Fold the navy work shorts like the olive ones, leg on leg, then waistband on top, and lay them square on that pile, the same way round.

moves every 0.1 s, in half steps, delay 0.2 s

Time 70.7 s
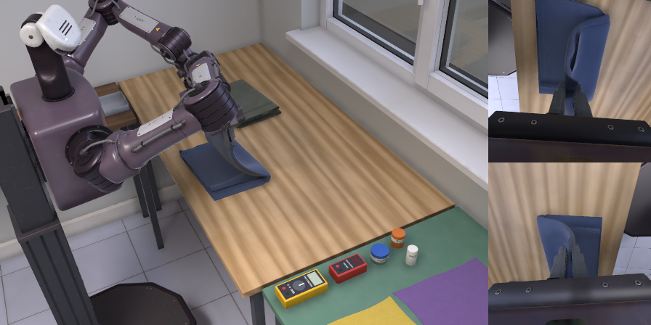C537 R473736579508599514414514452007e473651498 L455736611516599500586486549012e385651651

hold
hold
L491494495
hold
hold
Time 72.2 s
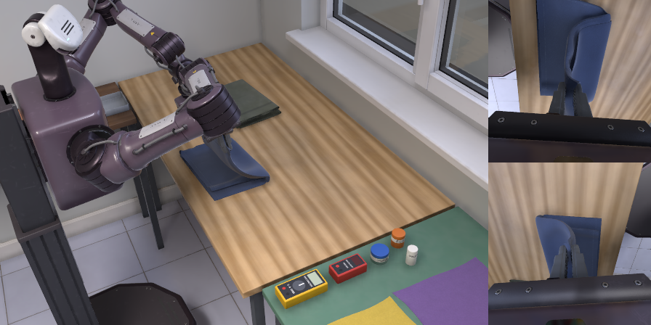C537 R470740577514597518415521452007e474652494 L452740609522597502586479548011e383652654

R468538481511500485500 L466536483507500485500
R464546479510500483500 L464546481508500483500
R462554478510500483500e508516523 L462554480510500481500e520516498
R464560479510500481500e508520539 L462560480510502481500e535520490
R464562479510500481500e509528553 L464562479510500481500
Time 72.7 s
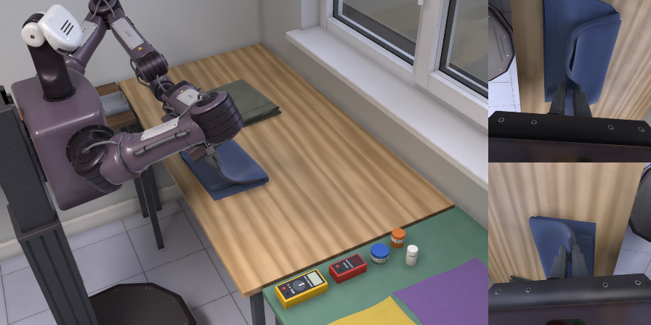C537 R462750572525593526418535455007e475656494 L444750605535593508582465546011e382656656

R468560481508500483500e508534560 L468560481508500483500
R474556484509500485500e504540562 L472556485509500485500
R479550488507500487500e502542560 L479550490509500487500
R483544490505500489500e499542554 L483544492507500489500
R487536493505500491500e498534540 L487536493505500491500
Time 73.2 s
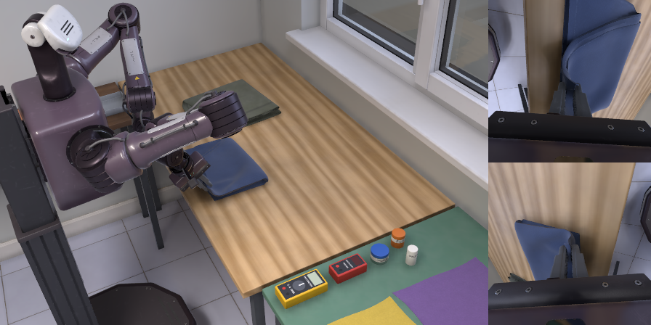C537 R454767568540585534425551458007e477664509 L436767600550585515575449542011e395664651

R489530495503500494500 L491530495503500494500
R492522497502500496500 L493522495502500496500
R494516497502500496500 L494516497502500498500
R496514496 L496512498502500498500
R498510498 L498510498502500498500
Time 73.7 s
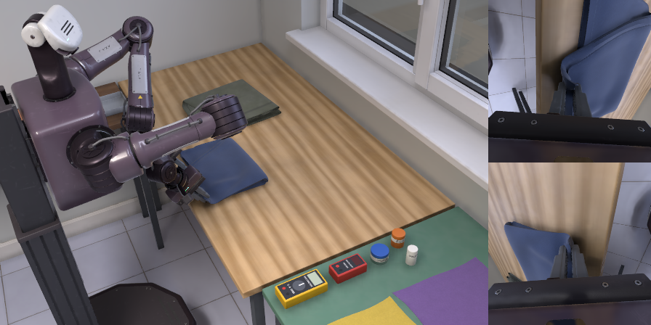C537 R451776567545581537428557460007e476673520 L434776599555581518572443540011e404673646

R498508498 L498508498
R498504500502500498500 L498504498
R498502500 L498502498
hold
hold
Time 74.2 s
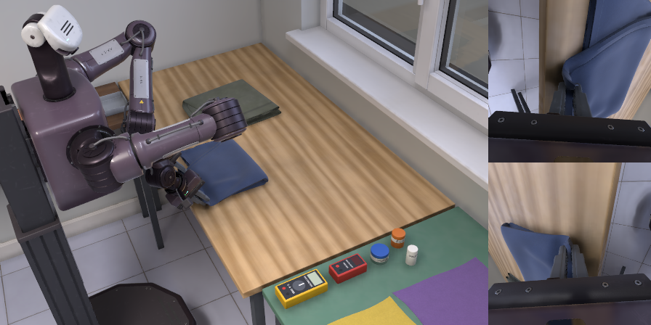C537 R451778566546580538429559461007e476676522 L433778598556581519571442539011e406676645

hold
R498498498500500500513 L498498498500500500510
L498498500500500498509
hold
L498500498
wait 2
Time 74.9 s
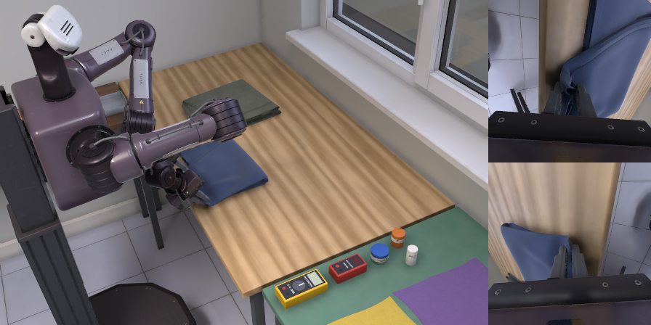C537 R451778566546580538429559461007e476676522 L433778599557580519571441539021e406676645

hold
hold
R500498500500500500510 L500498498500500500510
R502494504 L502496500
R504492504500500500510 L504494502500500500520
R506492503 L504492502
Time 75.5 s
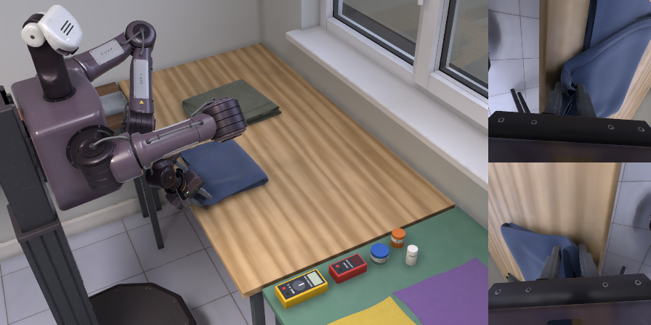C537 R452778566546580538429559461030e476676522 L433778599557580519571441539020e405676645

R506492503 L506492501
R504492504 L506492501
R502494502498500502500 L504494502500498502500
R500496500496500504500 L500496502499498506500
R500496500495500509500 L500496500495500509500
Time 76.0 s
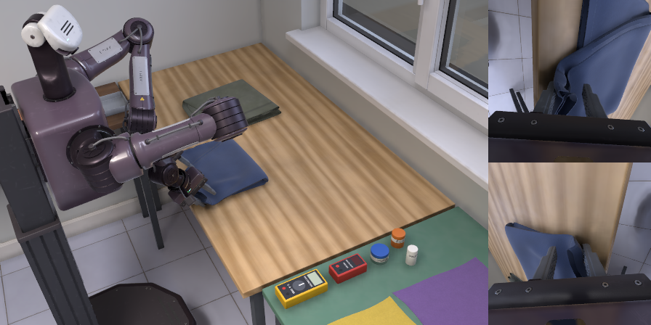C537 R454777568546580538429559461040e477674519 L435777600557580519571441539040e404674646

R498498498495500511500 L498498498495500509500e481482514
R494500499495500511500 L496500496495500511500
R494500497495500509500 L496500496495500511500
R496500498495500509500e501492488 L498500498495500509500
R496500498493500511500 L496500498495500509500
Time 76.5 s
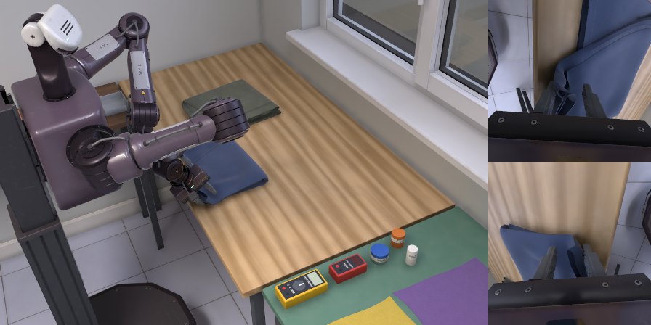C537 R454776568539585534425551458040e478671514 L435777600550585516575449542040e401671649

R494502497493500513500 L496500496493500511500
R494502497495500511500 L496500496493500513500
R494500499495500511500 L496502496493500513500
R494502497493500513500 L496502496493500511500
R496502496493500513500 L496502496493500511500
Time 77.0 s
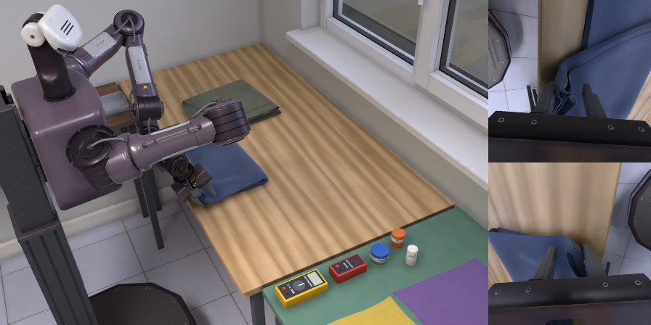C537 R453777567531591529420541456040e479669509 L435777599541591511580459545040e397670652

R494502497491500513500 L494502497493500513500
R494502497491500515500 L494502497491500515500
R494504497492500517500 L494504497492500517500
R492506497492500517500e501498490 L492504497492500517500e496498502
R493504495491500515500 L492504497491500515500e496500502
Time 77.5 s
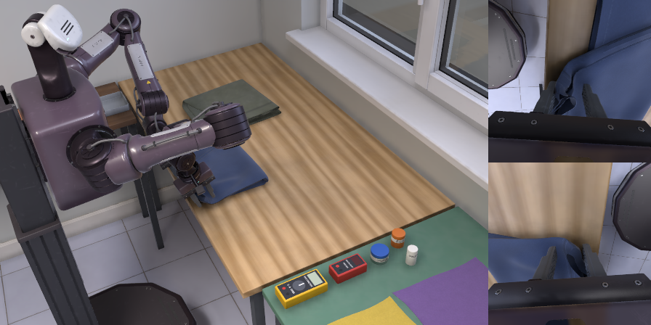C537 R451778566519596522416527453040e479669505 L434778599529596504584472547040e394670654

R491502495493500513500 L491504495493500513500e496502504
R487502495495500511500 L487502493493500511500e498504500
R481502490495500509500 L483502490495500509500
R475502486497500506500 L477502486497500506500
R470502483496500504500 L470500483496500504500
